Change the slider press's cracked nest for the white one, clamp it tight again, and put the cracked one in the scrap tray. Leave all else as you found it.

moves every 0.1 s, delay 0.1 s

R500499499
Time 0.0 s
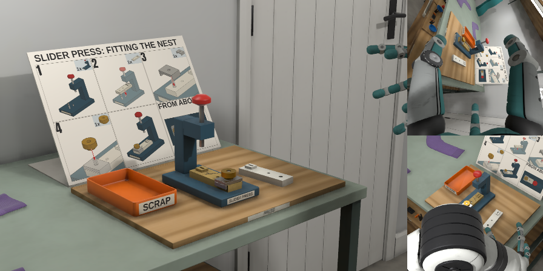C517 R593569565404527491484477596158t500410647i585472647m553573647r447573647l415472647e651460528

B504500500
B514500500
B526500501
B537500501
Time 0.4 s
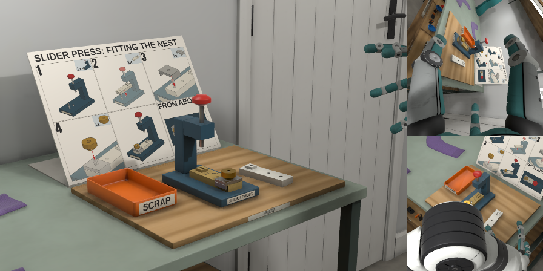C517 R591568566404527491484477596158t500410647i585472647m553573647r447573647l415472647e649459529

B544500501
B546500501
B543500501
B535500500
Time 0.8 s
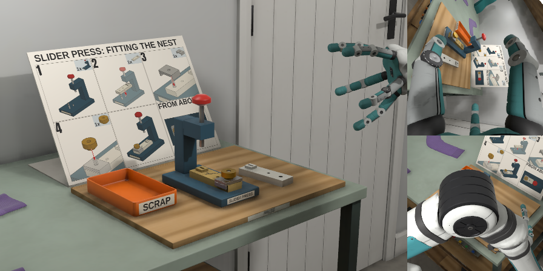C517 R572569574404527490484477596158t500410647i585472647m553573647r447573647l415472647e633460536

B524500500
B511500500
hold
hold
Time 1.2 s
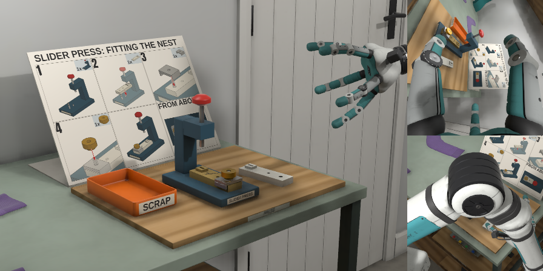C517 R565569578404527490484477596158t500410647i585472647m553573647r447573647l415472647e623459540

hold
hold
hold
hold
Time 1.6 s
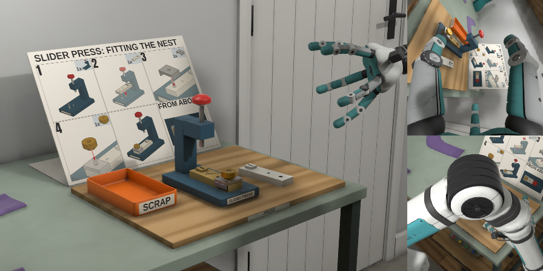C517 R565569578404527490484477596158t500410647i585472647m553573647r447573647l415472647e623460540

hold
R498501495496499497500t500501500i499501500m499499500r501499500l501501500
R495503490491497493500t500505500i495502500m497496500r503496500l505502500
R492504485488496488500t500508500i492503500m495493500r505493500l508502500
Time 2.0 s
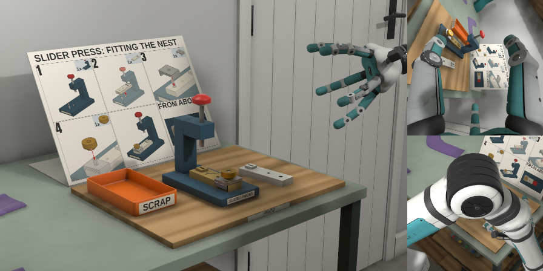C517 R564569576405529488482482597158t500411647i585473647m552572647r448572647l415473647e623459540

R490505483486495485500t500510500i491503500m494492500r506492500l509503500
R488506481484495482500t500510500i490503500m494492500r506492500l510503500
R487507481484495480500t500508500i490503500m494492500r506492500l510503500
R486507480486496478500t500506500i490503500m494491500r506491500l510503500
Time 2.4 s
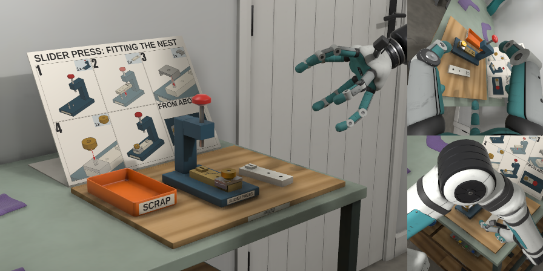C517 R560573569415546474475508596138t500423647i573476647m545562647r455562647l427476647e617455537

R486508480487497477500t500505500i490503500m494491500r506491500l510503500
R486508481490498477500t500506500i490503500m494491500r506491500l510504500
R485507482492499477500t500507500i490503500m494491500r506491500l510504500
R485507483494500477500t500508500i489503500m493491500r507491500l510504500
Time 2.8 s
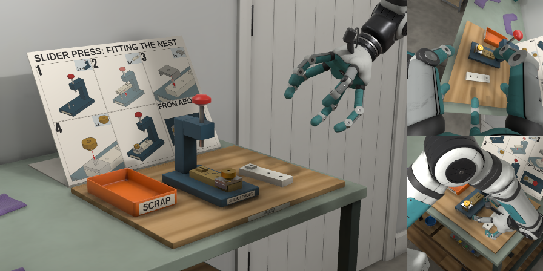C517 R554577561435565461478533592117t500430647i562480647m538552647r462552647l438480647e608451532

R485507484496501478500t500508500i489503500m493491500r507491500l511503500
R485507484499502479500t500508500i489504500m493491500r507491500l511503500
R485507485501503480500t500508500i489504500m493491500r507491500l511503500
R486507485502504481500t500508500i489504500m493490500r507490500l511504500
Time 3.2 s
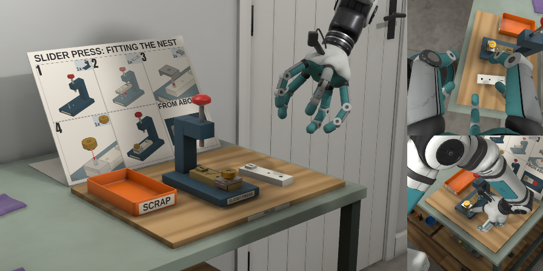C517 R548581554457580458493543590093t500440647i549484647m530542647r470542647l450484647e598448527

R486506486503504482500t500509500i489504500m493490500r507490500l512504500
R486506487505505483500t500510500i488504500m493490500r507490500l512504500
R485506489506507484500t500511500i488504500m493490500r507490500l512504500
R486506489508508485500t500511500i488504500m493491500r507490500l512504500
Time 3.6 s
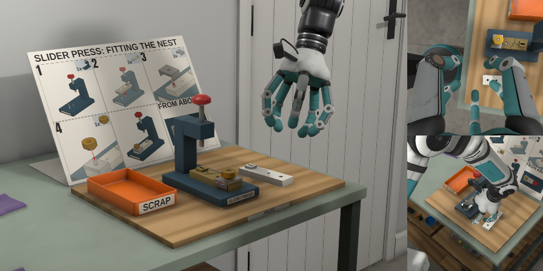C517 R542585549477591465510538592067t500451647i537488647m522531647r478531647l464488647e590446520

R486506490509509487500t500512499i494502499m496495499r504495499l506502499
R486506490510510489500t500512499i495501499m497496499r503496499l505501499
R487506490510510490500t500512500
R487506491511511492500t500503499i494502498m496495498r504495498l506502498
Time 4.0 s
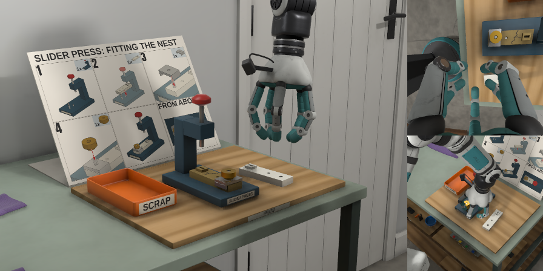C517 R536588546491597479528523593046t500465646i528491646m517524646r483524646l472491646e583445514

R486506492511511495500t500512495i480507491m487483491r513483491l520507491
R485506492511511497500t500501500i500500501m500500501r500500501l500500501
R484507492510512498500t500502500i498501500m499499500r501499500l502501500
R483508492509512500500t500510497i491503495m494492495r506492495l509503495
